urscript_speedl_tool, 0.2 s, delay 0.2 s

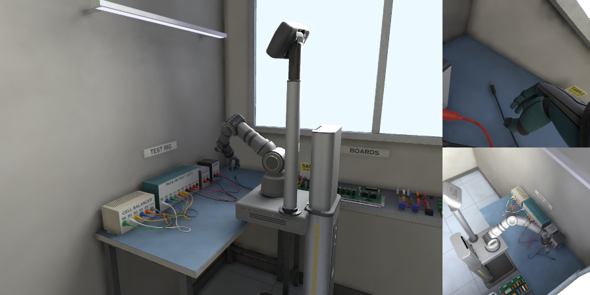R 63 534 1736, -10 99 6, 82 5 57, 18, tips 13 24 104, 17 55 105, 3 55 105. Base. Camera 625, 0 22 98, 100 2 0

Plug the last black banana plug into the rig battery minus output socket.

speedl(in_tool([0.002, 0.086, 0.026, -0.09, 0.03, 0.68]), a=5)
rq_move(196)
set_thumb([0.000, 0.000, 0.000])
set_index([0.000, 0.000, 0.000])
set_middle([0.000, 0.000, 0.000])
set_base([0.000, 0.000, 0.00])
